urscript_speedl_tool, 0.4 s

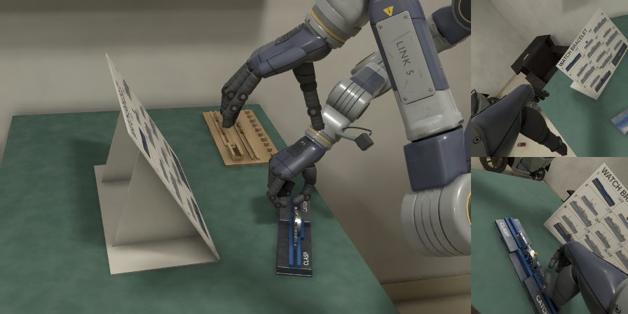R 126 636 1091, -5 100 1, -90 -4 -43, 4, tips 18 33 108, 18 60 108, 6 43 74, -10 41 65, -21 39 60. L 65 335 810, 0 100 0, 99 0 -16, 96, tips 15 12 123, 21 -106 124, 4 -106 125, -13 -107 122, -28 -104 102. Base. Camera 676, 1 44 90, 100 -3 0

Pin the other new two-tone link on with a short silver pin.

speedl(in_tool([0.000, 0.000, -0.005, 0.00, 0.00, 0.00]), a=5) # right
rq_move(246) # right
set_thumb([0.000, 0.003, -0.003]) # right
set_index([0.000, 0.000, 0.000]) # right
set_middle([0.000, 0.000, 0.000]) # right
set_ring([0.000, 0.000, 0.000]) # right
set_little([0.000, 0.000, 0.000]) # right
speedl(in_tool([0.000, 0.000, 0.000, 0.00, 0.00, 0.00]), a=5) # left
rq_move(0) # left
set_thumb([0.000, 0.000, 0.000]) # left
set_index([0.000, 0.000, 0.000]) # left
set_middle([0.000, 0.000, 0.000]) # left
set_ring([0.000, 0.000, 0.000]) # left
set_little([0.000, 0.000, 0.000]) # left
set_base([0.000, 0.000, 0.000])
